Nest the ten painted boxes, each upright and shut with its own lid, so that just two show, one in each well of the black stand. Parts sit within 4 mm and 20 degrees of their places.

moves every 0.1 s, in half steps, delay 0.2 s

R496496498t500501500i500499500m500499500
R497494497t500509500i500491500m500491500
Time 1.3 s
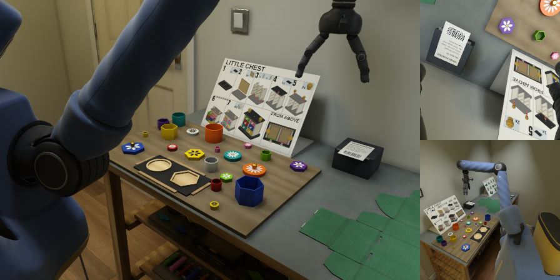C525 R590555489500600499405500532152t500408677i515590678m485590678e506477415

R499490498t500512500i500488500m500488500e496496514
R497488500t500511499i500489499m500489499e493494516
Rt500508499i500490499m500490499
Rt500507500i500489500m500489500
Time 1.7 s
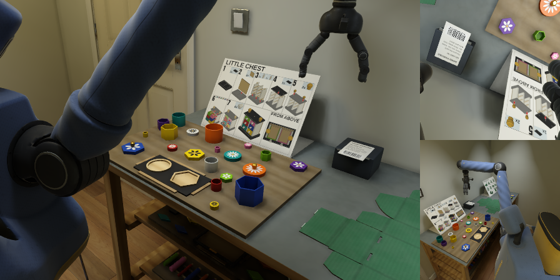C525 R591554489499600499405500532139t500418677i515580679m485580679e505477416

Rt500506500i500488500m500488500
Rt500506500i500488500m500488500
Rt500507500i500488500m500488500
Rt500508500i500488500m500488500
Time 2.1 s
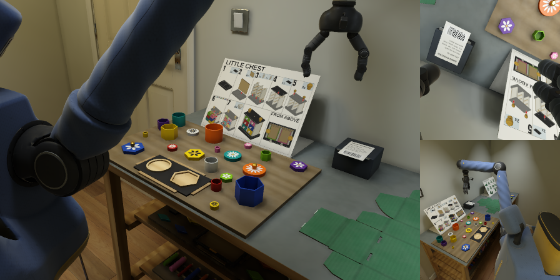C525 R590554489500600499405500532117t500427677i515566678m485566678e504476417

R495494497t500508500i500488500m500488500
R495492497t500509500i500488500m500488500
Rt500509500i500488500m500488500
Rt500510500i500495500m500495500
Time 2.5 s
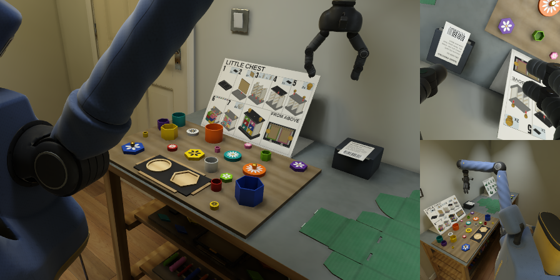C525 R590554489500600499405500532093t500436677i515552678m485552678e504476416

Rt500510500i500495500m500495500
Rt500510500
R496494498t500501500i500499500m500499500
R496484498t500507499i500492499m500492499e508496504
